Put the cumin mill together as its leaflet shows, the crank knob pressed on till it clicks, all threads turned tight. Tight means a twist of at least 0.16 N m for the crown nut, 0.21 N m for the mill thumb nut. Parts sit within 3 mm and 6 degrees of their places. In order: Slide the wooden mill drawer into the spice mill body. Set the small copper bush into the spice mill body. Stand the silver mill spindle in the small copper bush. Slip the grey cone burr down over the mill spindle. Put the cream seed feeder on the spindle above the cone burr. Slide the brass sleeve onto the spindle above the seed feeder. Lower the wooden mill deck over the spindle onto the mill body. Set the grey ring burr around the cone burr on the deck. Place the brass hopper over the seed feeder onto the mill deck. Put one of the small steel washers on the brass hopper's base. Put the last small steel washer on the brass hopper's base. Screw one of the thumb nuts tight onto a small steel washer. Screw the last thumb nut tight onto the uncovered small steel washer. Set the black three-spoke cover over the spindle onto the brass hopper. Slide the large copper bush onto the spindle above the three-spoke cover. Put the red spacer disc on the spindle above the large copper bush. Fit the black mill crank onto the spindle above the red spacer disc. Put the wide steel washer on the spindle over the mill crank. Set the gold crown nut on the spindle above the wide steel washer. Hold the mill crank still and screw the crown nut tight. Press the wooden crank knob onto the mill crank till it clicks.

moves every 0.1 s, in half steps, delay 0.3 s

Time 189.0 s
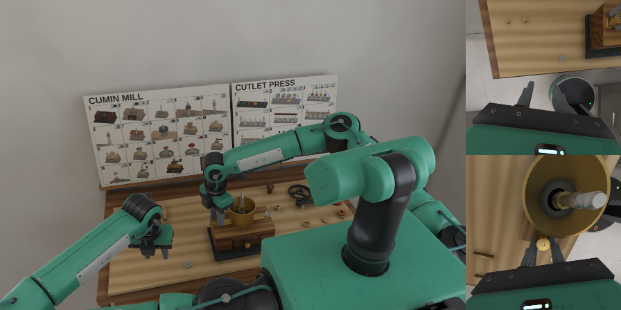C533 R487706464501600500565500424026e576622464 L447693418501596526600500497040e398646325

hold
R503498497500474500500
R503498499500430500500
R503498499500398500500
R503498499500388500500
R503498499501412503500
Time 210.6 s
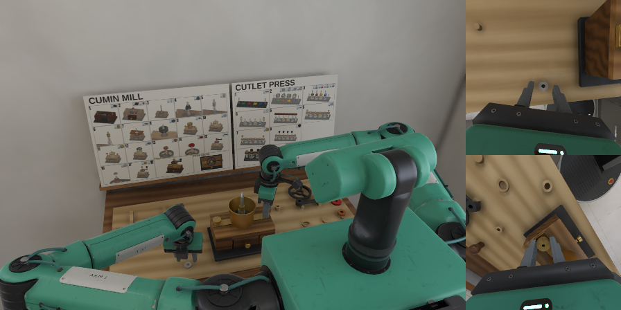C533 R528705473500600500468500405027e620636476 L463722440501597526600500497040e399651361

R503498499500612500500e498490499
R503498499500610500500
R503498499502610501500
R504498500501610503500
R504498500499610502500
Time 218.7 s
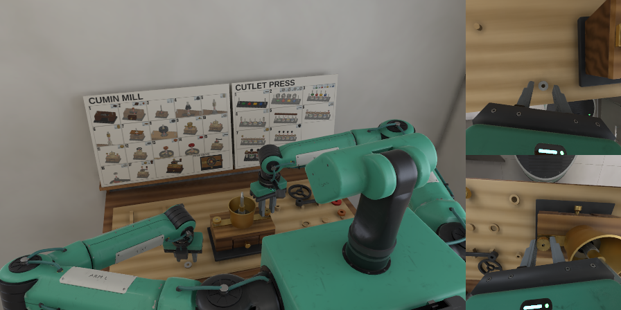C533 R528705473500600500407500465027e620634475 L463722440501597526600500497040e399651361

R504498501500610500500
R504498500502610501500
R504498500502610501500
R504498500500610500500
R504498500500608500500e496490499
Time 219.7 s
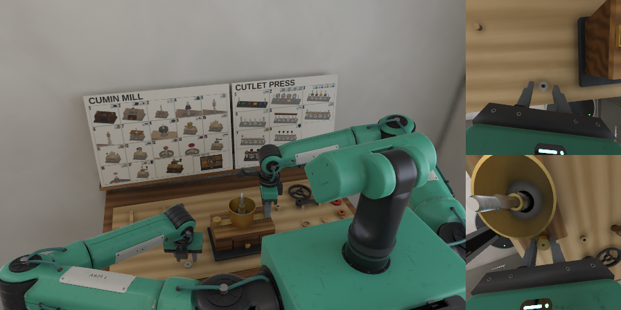C533 R528705473500600500508500600027e619629475 L463722440501597526600500497040e399651361

R505498498500610500500
R505498498500610500500
R505498498500610500500e489482496
R503498497500610500500
R503498497500610500500
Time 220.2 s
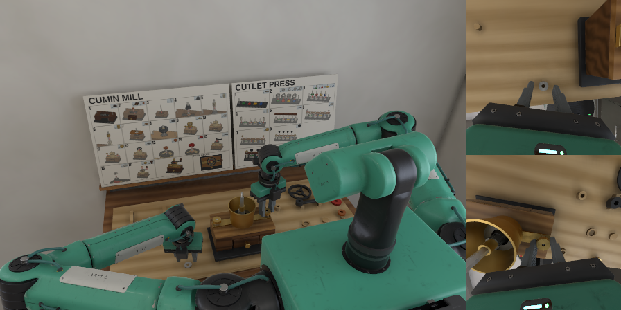C533 R528705474500600500589500546027e618626474 L463722440501597526600500497040e399651361

R503498497500610500500
R503498497500610500500
R503498497500610500500
R503498499500592500500e491482495
R503498499500552500500
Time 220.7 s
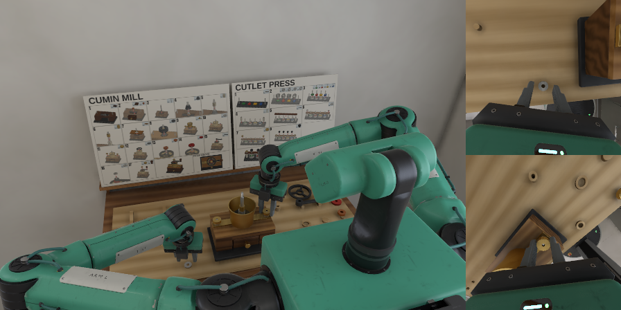C533 R528705474500600500580500440027e617621473 L463722440501597526600500497040e399651361

hold
hold
hold
hold
hold
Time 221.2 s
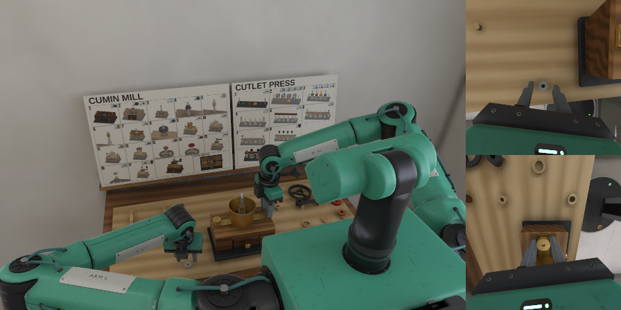C533 R528705474501600500539500408027e616618472 L463722440501597526600500497040e399651361

hold
hold
R503500499500500500510
R503500499500500500509
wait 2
R503498499500484500500
R503498497500442500500
R503500499500408500500
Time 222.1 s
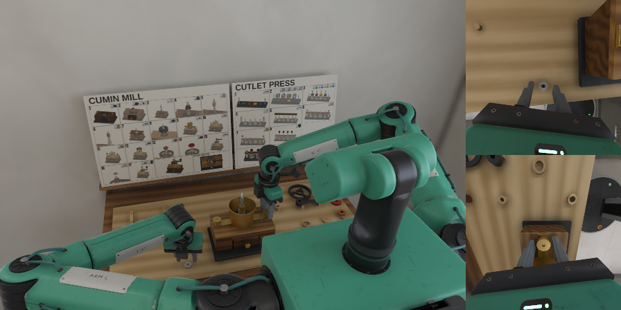C533 R528705474501600500539500408036e615618472 L463722440501597526600500497040e399651361

R503500499500394500500
R503498499500390500500
R503498499500390500500e505514504
R501498498500390500500
R501498496500390500500
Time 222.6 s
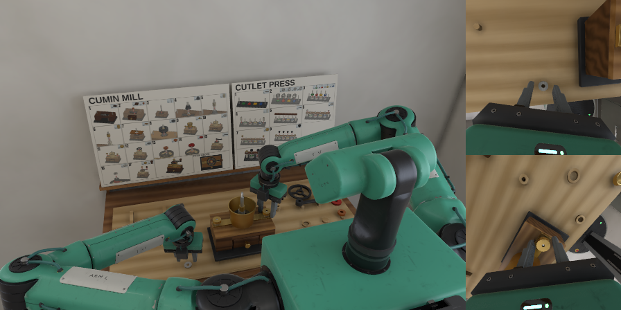C533 R528706474501600500588499453036e617622473 L463722440501597526600500497040e399651361

R503498499500390500500
R503498499500390500500
R503500499500390500500e501512503
R503498499500390500500
R503498499500392500500
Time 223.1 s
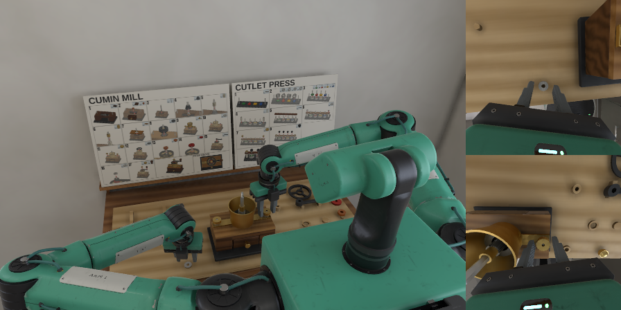C533 R528705474501600500581499558036e618627474 L463722440501597526600500497040e399651361

R503498499500392500500
R503498499500390500500
R503498499500390500500e504510501
R503500497500390500500
R501498498500390500500
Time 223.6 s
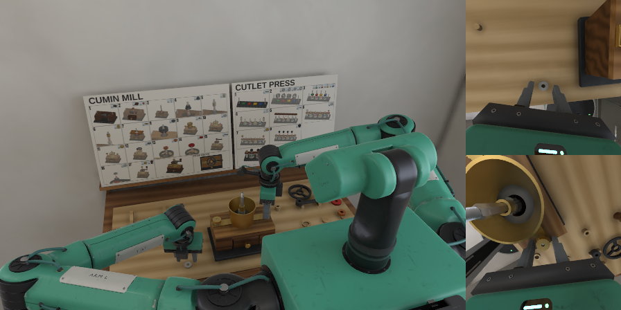C533 R528705474500600501494499600036e619630475 L463722440501597526600500497040e399651361

R501498498500390500500
R503498499500390500500e497508501
R505500498500390500500
R503498499500390500500
R503498499501390498500
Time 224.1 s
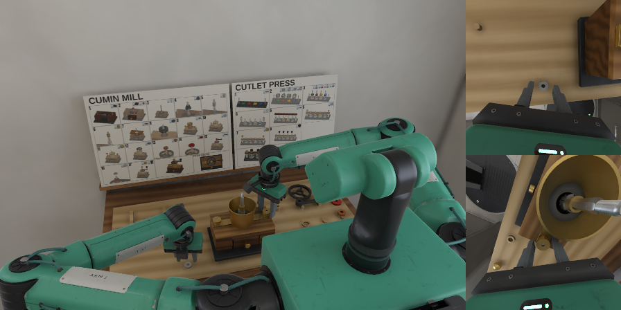C533 R528706474500600500412500548036e619632475 L463722440501597526600500497040e399651361

R503498499501392498500e497508501
R503500499500390500500
R503498499500390500500
R503498499500390500500e496506500
R503498499500390500500
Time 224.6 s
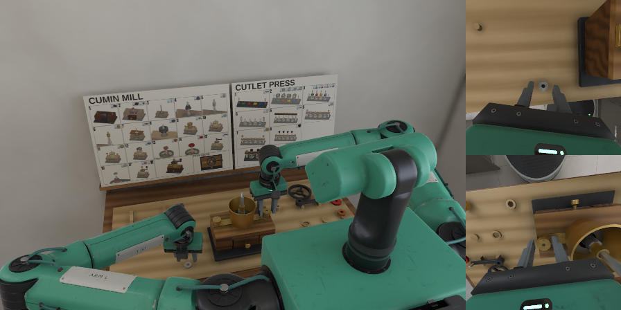C533 R528706474500600500413500451036e620635476 L463722440501597526600500497040e399651361

R503498499500406500500
R503498499500448500500
R503498499500484500488
hold
hold
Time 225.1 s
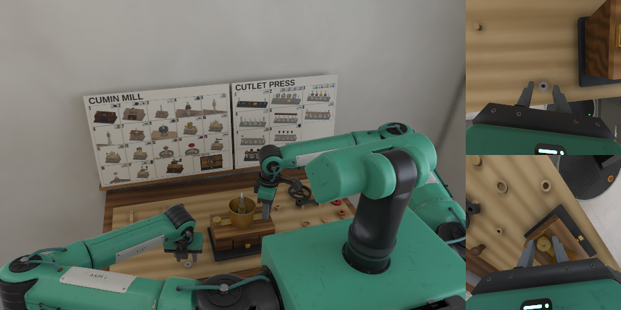C533 R528706474500600500475500403036e620636476 L463722440501597526600500497040e399651361

hold
R503498499502518501500
R503498499502558501500
R503498499500594500500e498490499
R503498499500608500500
R503498499500608500500
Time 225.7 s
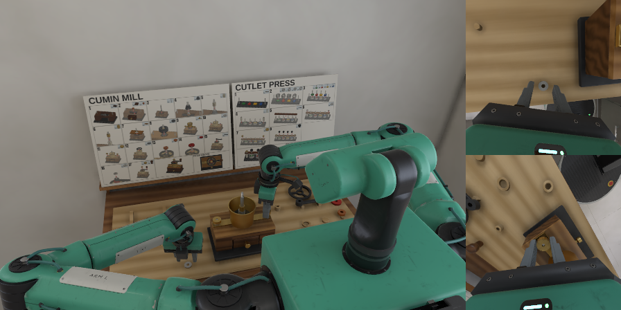C533 R528705473500600500468500405028e620636476 L463722440501597526600500497040e399651361

R502498501500610500500
R502498501500610500500
R504498501502610501500e496488499
R504498501502612501500
R504498500502612501500
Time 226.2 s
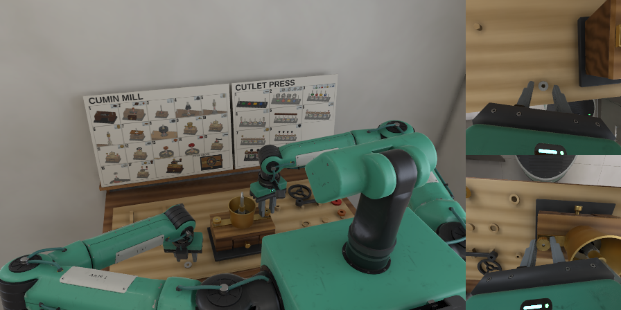C533 R528706473500600500407500464028e620634476 L463722440501597526600500497040e399651361

R504498500500610500500
R504498500500608500500
R504498500502610501500e496488499
R504498500502612501500
R504498500500610500500
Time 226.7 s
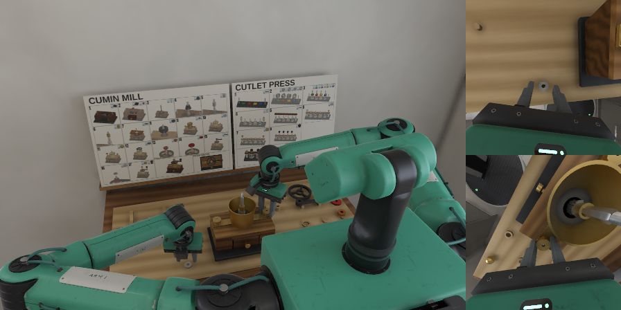C533 R528706473500600500420500560028e619632475 L463722440501597526600500497040e399651361

R503498499500610500500
R503498499500608500500e494486498
R503498499502608501500
R503498499502610501500
R503498499500612500500
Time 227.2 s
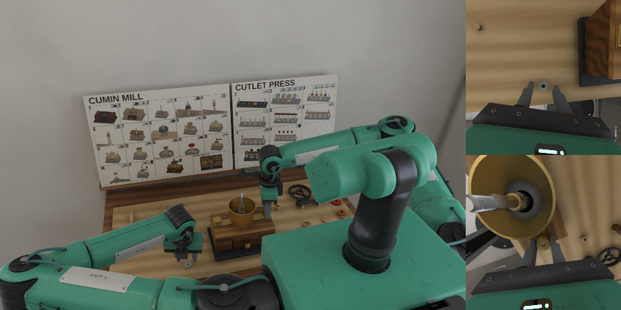C533 R528706473500600500519500598028e619629475 L463722440501597526600500497040e399651361

R504498500500610500500e493486497
R504498500500610500500
R504498500502610501500
R503498499502610501500
R503498499500610500500e491484496
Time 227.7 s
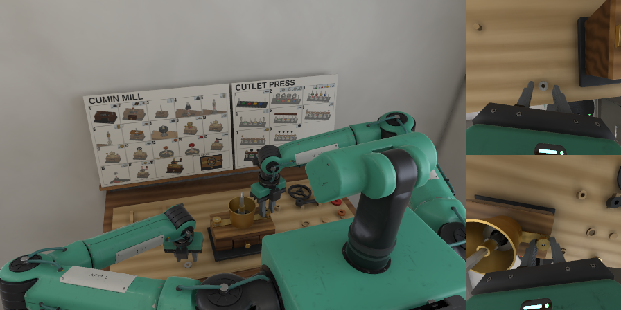C533 R528706473500600500593500537027e618625474 L463722440501597526600500497040e399651361

R503498499499610502500
R503498499500610500500
R504498500500610500500
R504498500500592500500
R503498499500552500500
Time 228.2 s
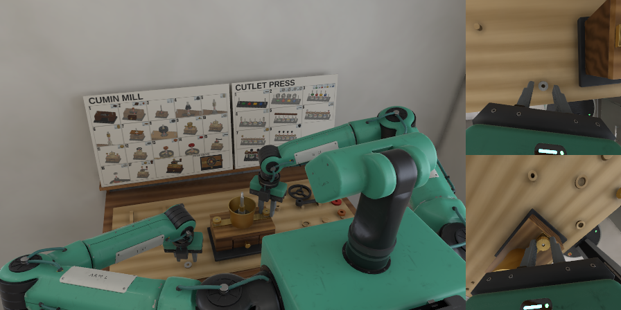C533 R528706473500600500580500440027e617621473 L463722440501597526600500497040e399651361

hold
R503498499
hold
R503498499500500500510
R503498499500500500509
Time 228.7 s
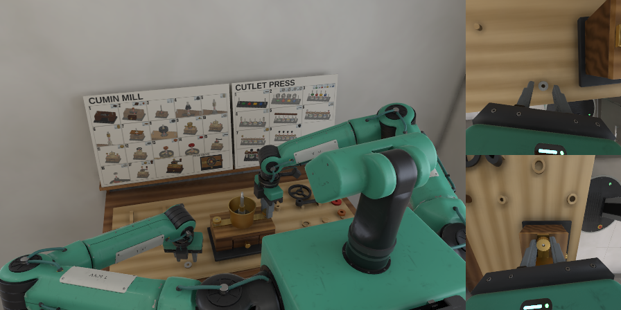C533 R528706474500600500539500408027e616620473 L463722440501597526600500497040e399651361

hold
hold
R503498499500484500500
R503498499500442500500e499508502
R503500499500406500500
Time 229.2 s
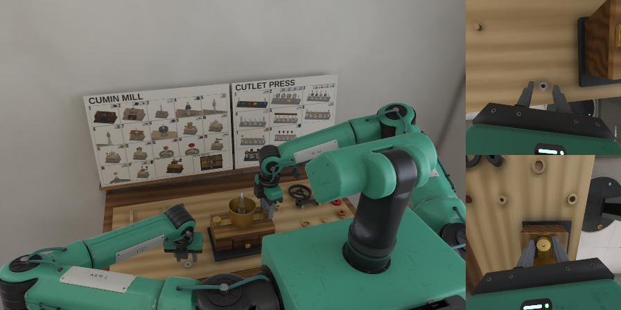C533 R528706474501600500539500408036e616620473 L463722440501597526600500497040e399651361

R503500497500392500500
R503500497500390500500
R503498499500390500500
R503498499500390500500e503514503
R503498499500390500500
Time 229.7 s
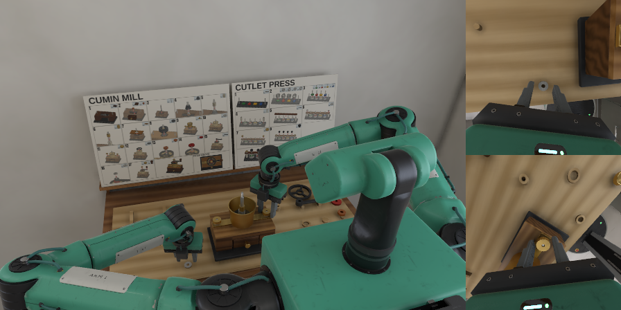C533 R528706474501600500588500453036e617622473 L463722440501597526600500497040e399651361

R503498499500390500500
R503500499500390500500
R503498499500390500500e501512503
R503498499500392500500
R503498499500390500500
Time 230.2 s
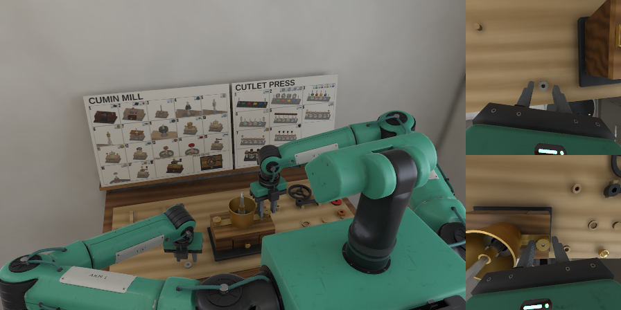C533 R528706474501600500587499550036e618626474 L463722440501597526600500497040e399651361

R503500499500390500500
R503498499500390500500e504510501
R503498497500390500500
R501498498500390500500
R501498498500392500500
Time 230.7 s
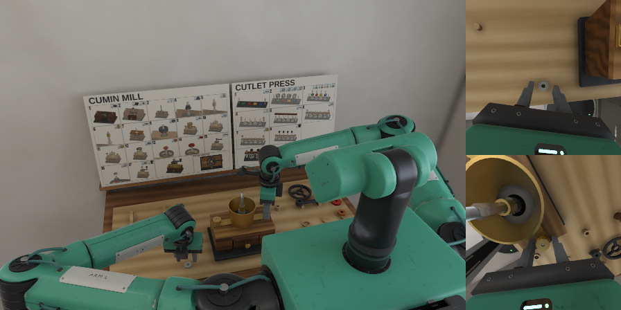C533 R528706474501600500504500600036e619630475 L463722440501597526600500497040e399651361

R503498499500390500500e497508501
R503500499500390500500
R503498499500390500500
R503498497500392500500
R503498499500390500500
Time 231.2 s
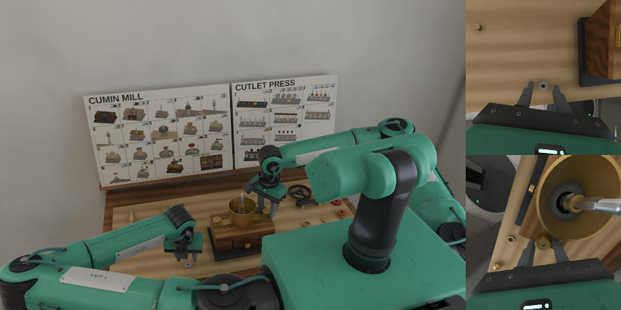C533 R528706474500600501412500548036e619632475 L463722440501597526600500497040e399651361

R503498499500390500500e496504500
R503500499501390498500
R503498499501390498500
R503498499500390500500
R503498499500390500500
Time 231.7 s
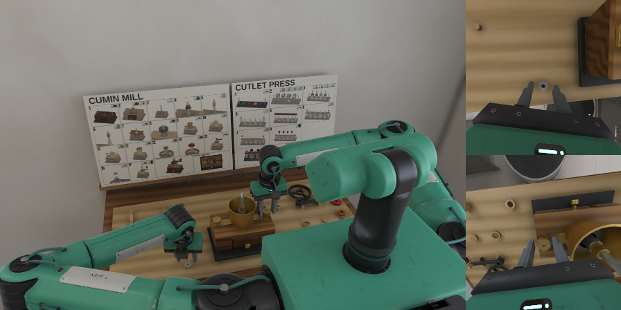C533 R528706474500600500408500460036e620634475 L463722440501597526600500497040e399651361

R503498499500406500500
R503498499500448500500
R503500499500484500480
hold
hold
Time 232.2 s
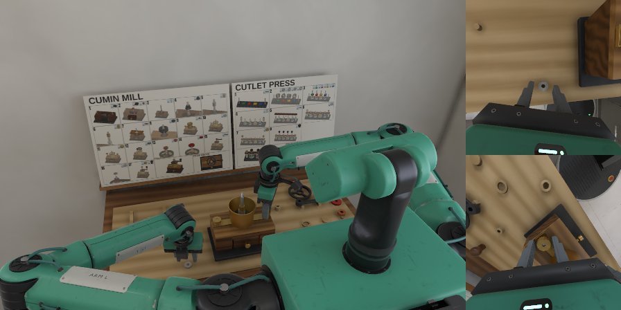C533 R528706474500600500477500403036e620637476 L463722440501597526600500497040e399651361

hold
R503498499502516501500e498492499
R503498499502556501500
R503498499500592500500
R503498499500606500500
R503498499500606500500e498492499
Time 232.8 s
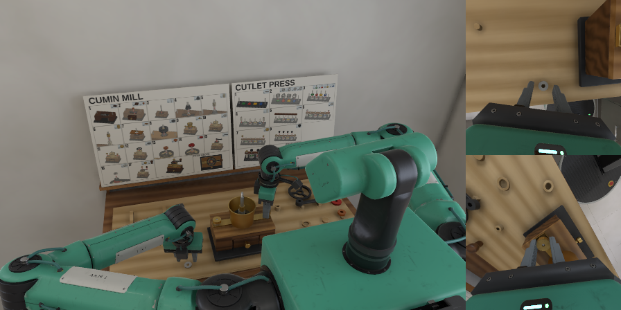C533 R528706473500600500474500404026e620636476 L463722440501597526600500497040e399651361

R503498499502606501500
R503498499502606501500
R504498500500608500500
R504498500499608502500e498494499
R504498500499606502500
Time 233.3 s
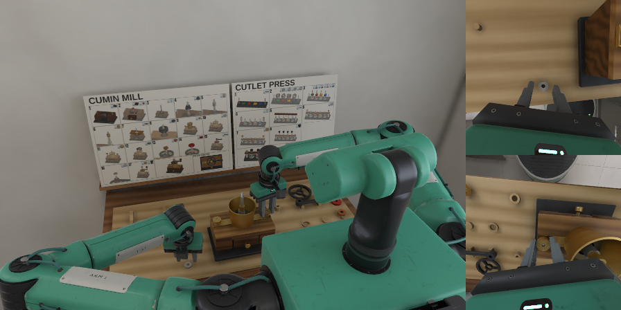C533 R528706473500600501404501471026e620634475 L463722440501597526600500497040e399651361

R504498500502606501500
R504498500502606501500
R504498500500608500500e496488499
R504498500500608500500
R504498500500606500500
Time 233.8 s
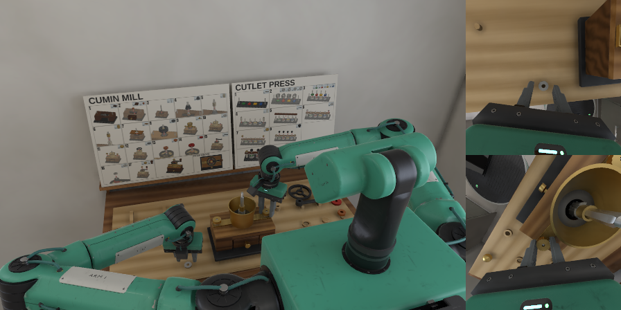C533 R528706473500600501423500563026e619632475 L463722440501597526600500497040e399651361

R504498500502606501500
R504498500502608501500
R504498500500608500500e494486498
R504498500500608500500
R504498500500608500500
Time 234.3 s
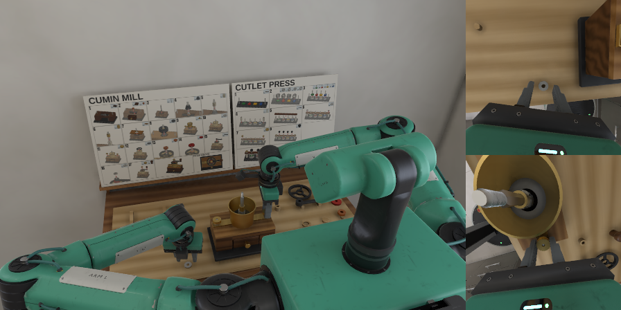C533 R528706473500600500500500600026e619630475 L463722440501597526600500497040e399651361

R504498500500606500500
R504498500500606500500
R504498500500608500500e491484496
R503498499500608500500
R503498499500598500500
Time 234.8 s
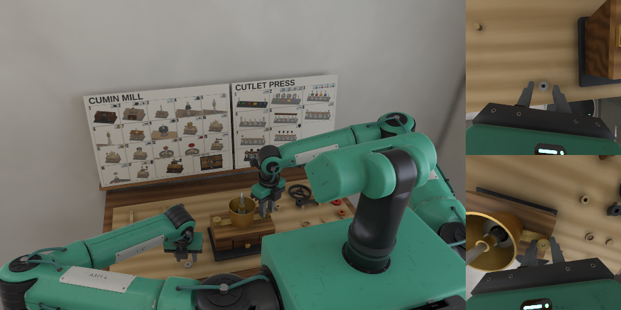C533 R528706474500600500583500555026e618627474 L463722440501597526600500497040e399651361

R503498499502572501500
R503498499502552501500
R503498499500544500500
R503498499500538500500
R503498499500528500500
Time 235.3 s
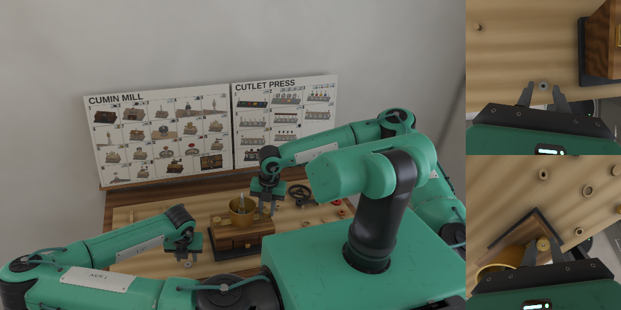C533 R528706474500600500596500471026e617624474 L463722440501597526600500497040e399651361

R503498499500518500500
R503498499500514500500
R503498499500514500500
R503498499500516500500
R503498499500516500500
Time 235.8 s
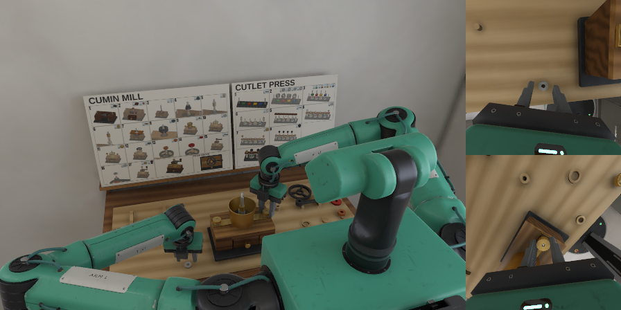C533 R528706474501600500582500443026e617622473 L463722440501597526600500497040e399651361

R503498499500514500500
R503498499500514500500
R503498499502516501500
R503498499500496500500
hold
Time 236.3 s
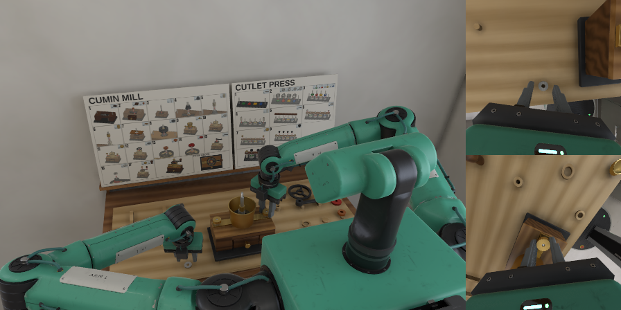C533 R528706474501600500575500433026e616622473 L463722440501597526600500497040e399651361

hold
hold
hold
R503498499500498500510
hold
R503498499500500500500
